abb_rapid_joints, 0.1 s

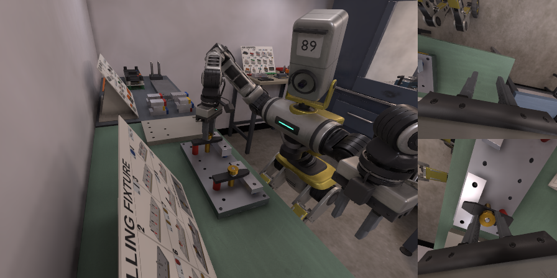R joints 140 29 -120 104 -49 81 118, 389 -113 79, 0 0 -100, 85 52 0, 32. L joints 151 75 -118 107 -66 115 29, 329 376 119, 0 0 -100, 8 100 0, 42. Torso joints 240. Base. Camera 722 474 449, -43 -75 -50, -88 47 6
T_ROB_R: MoveAbsJ [140.0,29.1,-120.1,103.7,-48.8,80.8,118.1], vmax, fine, tool0;
T_ROB_R: g_MoveTo 32.3;
T_ROB_L: MoveAbsJ [150.8,74.8,-118.4,107.2,-66.0,114.7,29.0], vmax, fine, tool0;
T_ROB_L: g_MoveTo 41.5;
Set_torso [239.9];
Set_base [0.0,0.0,0.0];

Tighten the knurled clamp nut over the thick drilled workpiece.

T_ROB_R: MoveAbsJ [140.1,29.0,-120.2,103.7,-48.7,80.7,118.9], vmax, fine, tool0;
T_ROB_R: g_MoveTo 47.3;
Set_base [0.1,0.0,0.0];
